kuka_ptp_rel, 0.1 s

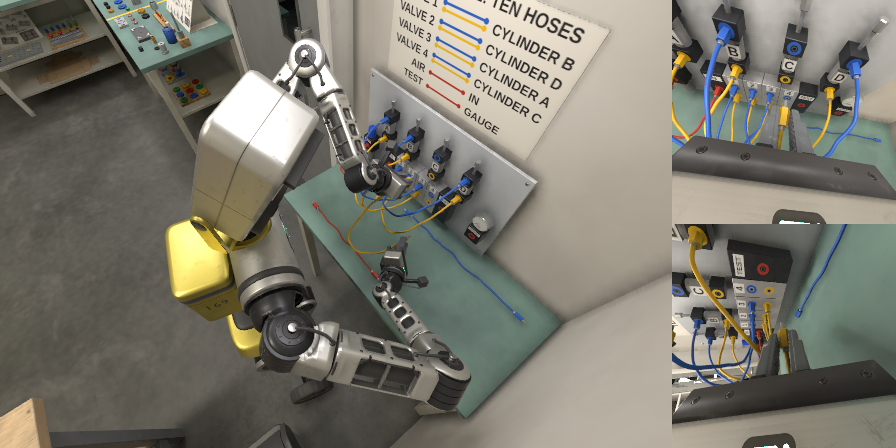R joints 71 34 -124 108 -50 -44 15, 445 6 100, 66 71 -25, 8 -39 -92, 14. L joints 124 20 -123 124 58 -80 -56, 474 102 289, 76 20 -62, 25 -97 0, 15. Torso joints 463. Base. Camera 110 -379 986, 16 51 -84, 93 -37 -5

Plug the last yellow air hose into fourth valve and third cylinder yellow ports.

R: PTP_REL {A1 -0.57, A2 -2.77, A3 1.99, A4 -4.70, A5 -1.50, A6 2.58, A7 2.80}
R: GRIP(0.0)
L: PTP_REL {A1 -1.62, A2 -0.09, A3 -1.16, A4 -1.89, A5 -1.86, A6 1.22, A7 -0.26}
L: GRIP(0.0)
